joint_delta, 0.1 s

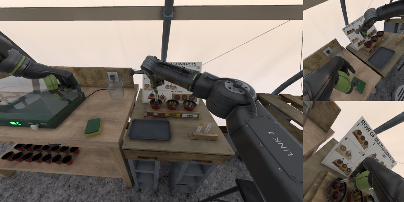R joints 103 -1 -94 53 62 -81 60, 657 5 146, 7 -17 -98, 99 -11 9, 0, tips 16 39 124, 17 50 125, 6 45 63, -10 43 56, -22 42 51. L joints 96 76 -55 107 107 -89 22, 403 307 252, -10 -24 -96, -94 34 1, 12, tips 15 -28 124, 15 -66 125, 6 -43 75, -10 -40 66, -21 -39 60. Torso joints 337. Base. Camera 112 6 460, 81 4 -59, 6 -100 0

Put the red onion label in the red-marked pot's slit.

R495501498503496503503501t502510497i501493498m500499501r500500500l500500500 L500500500500500500500501t500500500i499500500m500500500r500500500l501500500 B500500500
